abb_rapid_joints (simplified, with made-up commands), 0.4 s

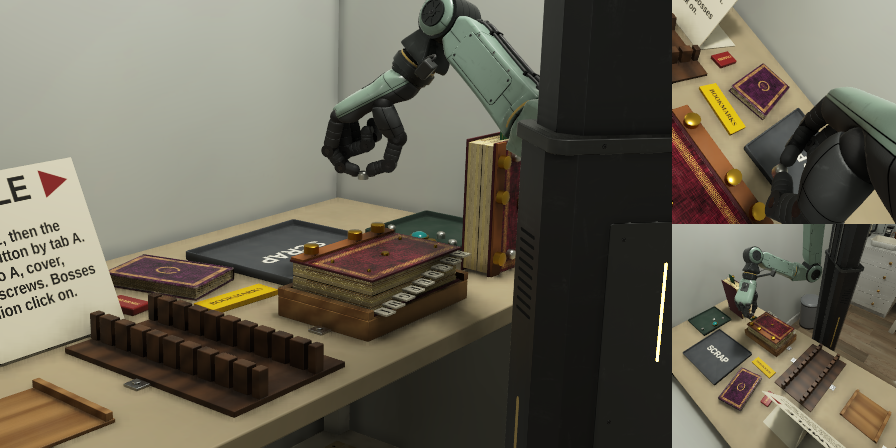R joints -18 -10 130 24 -92 -37, 385 199 177, 0 -2 -100, 47 88 -2, 2, tips 23 40 129, 24 69 131, 8 54 76, -13 51 67. Torso joints 764. Base. Camera -1207 548 535, 95 -18 -26, -19 -98 1
MoveAbsJ [-18.1,-10.4,130.4,23.6,-91.9,-37.2], v10, fine, tool0;
g_MoveTo 1.6;
Set_thumb [22.5,40.4,129.1];
Set_index [24.4,68.7,131.2];
Set_middle [8.1,53.7,76.0];
Set_ring [-13.3,51.2,67.2];
Set_torso [764.2];
Set_base [0.0,0.0,0.0];

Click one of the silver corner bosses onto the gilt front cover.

MoveAbsJ [-21.3,-9.8,125.7,32.4,-96.6,-53.7], v150, fine, tool0;
g_MoveTo 0.2;
Set_thumb [23.4,47.4,125.9];
Set_index [25.8,61.8,128.1];
Set_middle [8.0,53.7,75.9];
Set_ring [-13.3,51.2,67.1];
